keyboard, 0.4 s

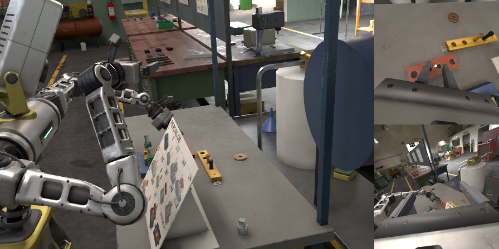R -162 227 1057, 32 7 94, 94 4 -33, 110. L -89 630 1488, 64 75 -17, -25 0 -97, 29. Base. Camera 703, -3 37 93, 100 9 0

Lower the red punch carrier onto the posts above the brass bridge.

L> f2
